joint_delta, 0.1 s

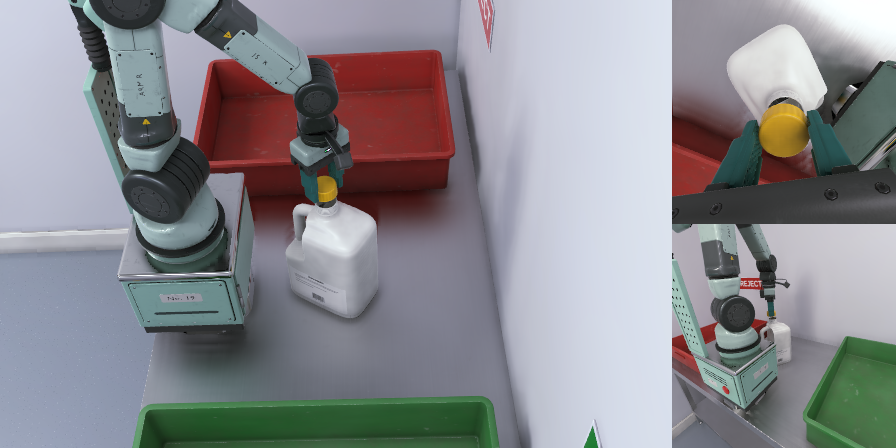R joints 19 -1 29 141 1 40 -121, 264 18 300, 0 0 -100, -76 -64 0, 46. Camera 349 -949 1267, -5 67 -74, 100 1 -6

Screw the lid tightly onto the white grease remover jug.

R502507498503494491501487
